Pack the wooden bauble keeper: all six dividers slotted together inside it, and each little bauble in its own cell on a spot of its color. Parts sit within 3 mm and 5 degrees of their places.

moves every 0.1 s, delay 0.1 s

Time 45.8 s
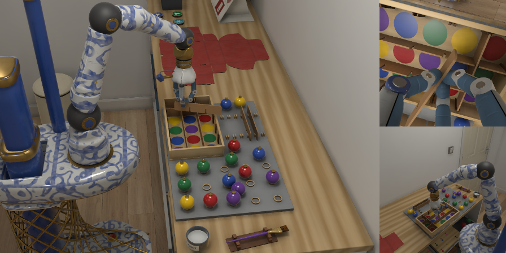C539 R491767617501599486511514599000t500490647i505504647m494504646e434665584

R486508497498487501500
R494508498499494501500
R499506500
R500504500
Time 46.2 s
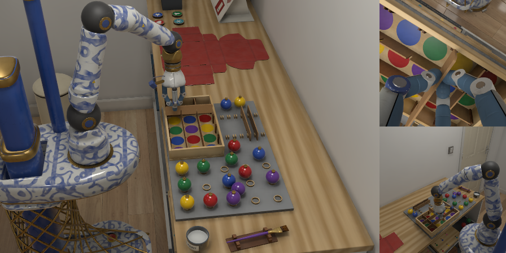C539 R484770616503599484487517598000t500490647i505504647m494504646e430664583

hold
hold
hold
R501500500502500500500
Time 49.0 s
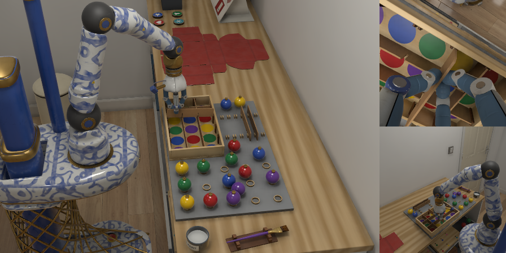C539 R485773616504599491488510599000t500490647i505504646m493504646e430664582

R500494500
hold
R500498500
hold
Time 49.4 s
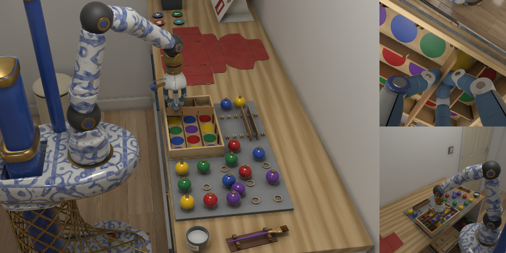C539 R485771616504599491488510599000t500490647i505504646m493504646e429664582

hold
hold
R500501500
hold
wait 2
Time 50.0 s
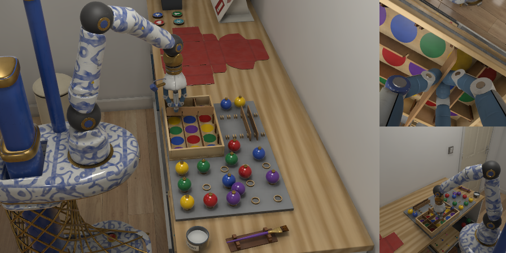C539 R485771616503599491488510599000t500490647i505504646m493504646e429664582

R500500500501499498500
R499502500502499495500
R498502499502499494500
R499501499
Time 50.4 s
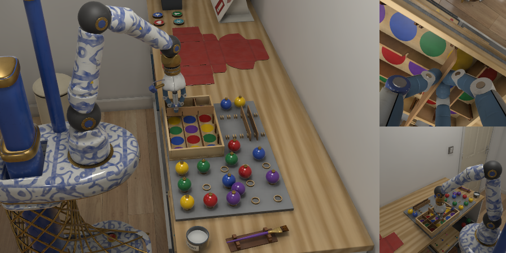C539 R485772616508599492488509599000t500490647i505504646m493504646e427663581

R500501500
R501502500
R500503500
R500504500
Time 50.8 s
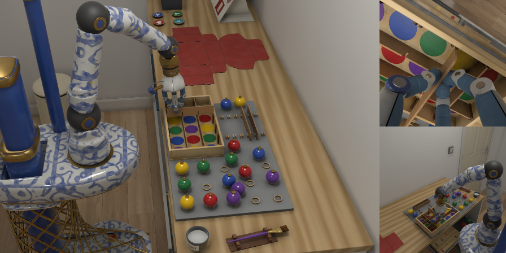C539 R485772616510599493488508599000t500490647i505504646m493504646e426663581

R500505500
R500506500
R500506500
R500506500
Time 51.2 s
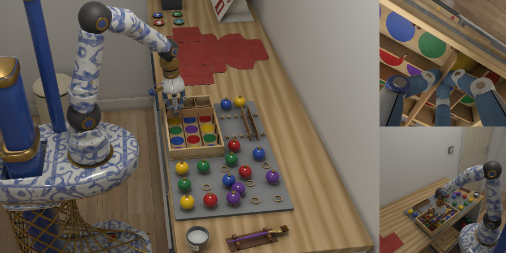C539 R485775616510599493488508599000t500490647i505504646m493504646e428664581

R499506500
R499505500
R500505500
R500505500
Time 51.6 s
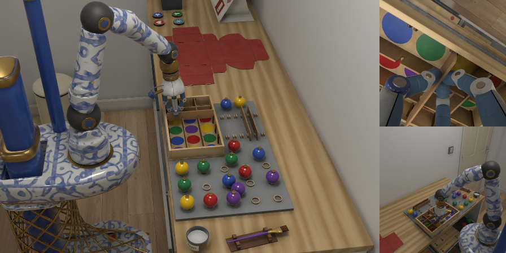C539 R485777616510599493488508599000t500490647i505504646m493504646e429664582

R500506500
R500506500
R500506500
R500505500
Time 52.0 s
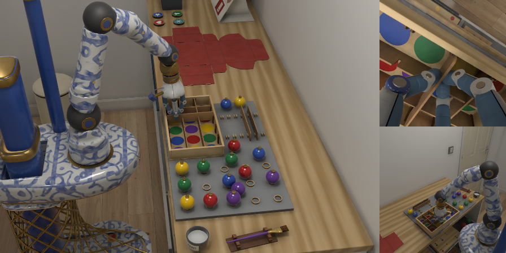C539 R485780616510599493487509599000t500490647i505504646m493504646e431664583

R500505500
R500505500
R500505500
R500505500
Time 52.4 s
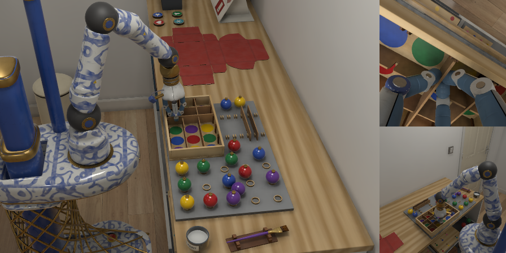C539 R485782616510599493488508599000t500490647i505504646m493504646e432665584

R500504500
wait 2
R500500500t500508496i491494494m509495494
Rt500502499i498499499m502499499
Rt500499500i501500500m499500500
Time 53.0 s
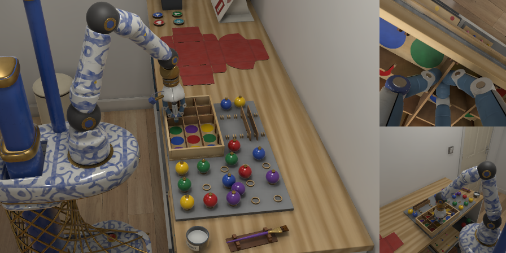C539 R485783616510599493487508599000t500490647i505504646m493504646e433665584

Rt500499500i501500500m499501500
Rt500498500i502501500m498501500
Rt500498500m497501500
Rt500496499i505503499m494503500
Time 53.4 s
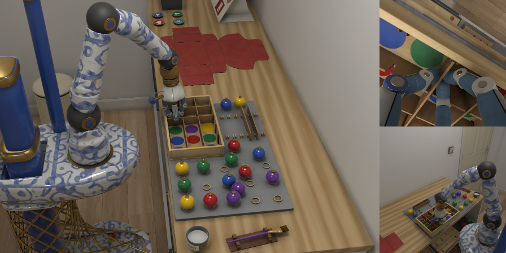C539 R485783616510599493487508599004t500487647i507505647m493505646e433665584

Rm493503500
Rt500499500i505502500m492504501
R501497500t500498500i507503501m490505502
R500490500t500493500i514506502m483508503
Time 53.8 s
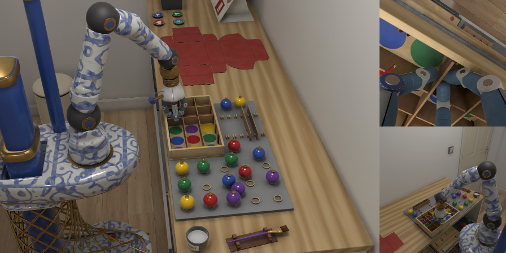C539 R485783616510599493487508599009t500484647i509507645m491506644e433665584

R505481501500504500500i514506501m482509502
R516475503501511500500m485507501
R529475506502519500500t500498500i502501500m497502500
R539482508503527500500i498499500m504498500
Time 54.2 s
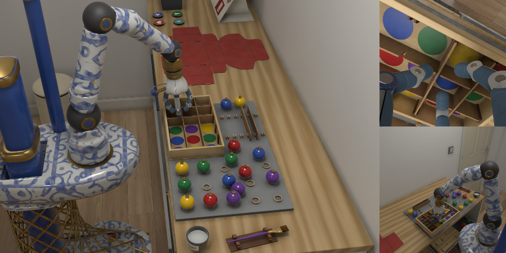C539 R488776617510599493495508600036t500477647i522512647m474514646e431664583

R546489510504532500500m507497500
R548495510504532500500
R548498510504533500500i499500500
R548500510504533500500m501499500
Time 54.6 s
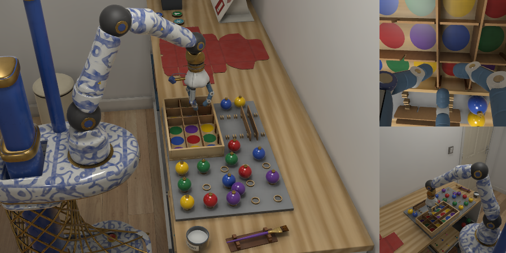C539 R506770620506600495537503593032t500477647i521512647m478513647e442669587

R548500510503533500500
R548500510503533500500
R547502511503532500500
R547504510503532500500
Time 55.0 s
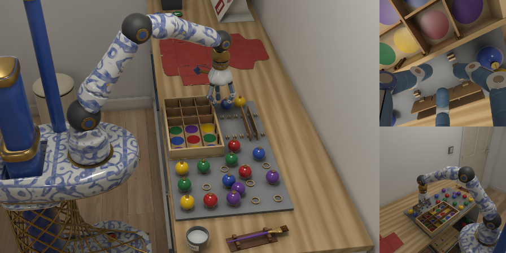C539 R529770625502600497581500559031t500477647i520512647m479512647e457679593

R545507509502531500500
R541511508502528500500
R531513507502521500500
R518514504501513500500
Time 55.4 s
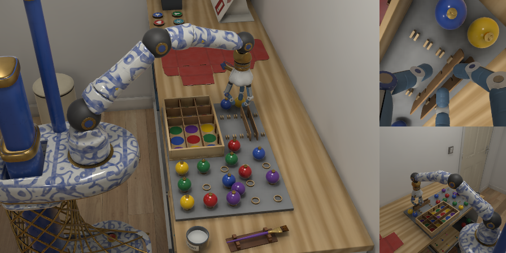C539 R547773629500600500598500520031t500477647i520512647m479512647e471694599

R508511502501506500500
R503505501
R501501500
hold
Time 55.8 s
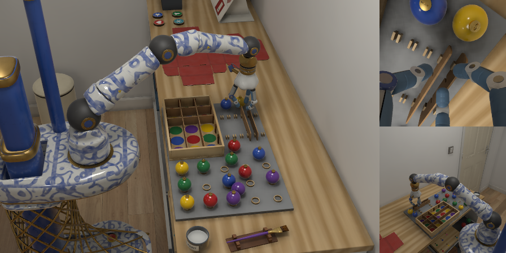C539 R551777630500600501599500512031t500477647i520512647m479512647e476702601

hold
R499505500t500505500i496497500m504498500
R499510499499499499500
R500513499t500505500i496497500m504498500
R500512500t500505500i495498500m504497500
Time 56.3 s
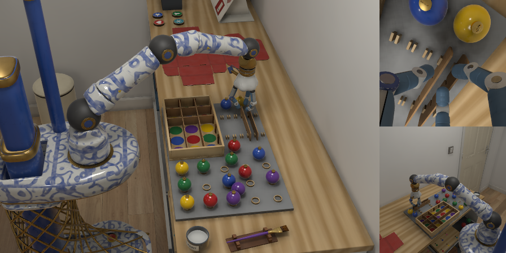C539 R550779630500600500599500512025t500480647i518510647m482510647e476701601

R500511500t500505500i495498500m504497500
R500509500t500505500i495498500m504497500
Rt500505500i495497500m505498500
Rt500505500i495497500m505498500
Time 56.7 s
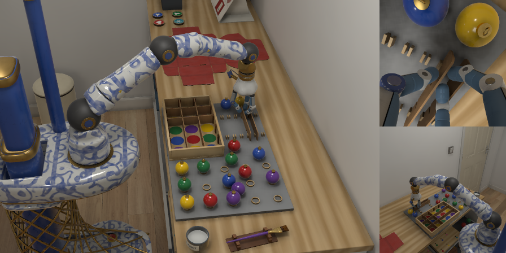C539 R551784630501600500599499513014t500486647i513508647m486508647e476703601

R500500500t500505500i495497500m505498500
Rt500501500i497498500m505497500
Ri500499499m505497499
Rm506496499
